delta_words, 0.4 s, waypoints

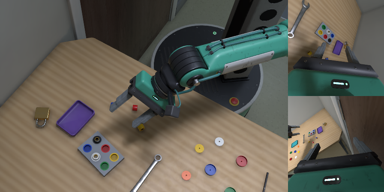R -25 714 913, -60 50 -63, -62 22 76, 110. L -15 809 387, -67 70 -26, -74 -61 29, 65. Camera 970, 3 88 48, 100 -4 0

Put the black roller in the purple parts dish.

R right 0 tipaway 0 L left 47 down 41 near 4 tipnear 15 cw 16 tipright 18 close 23
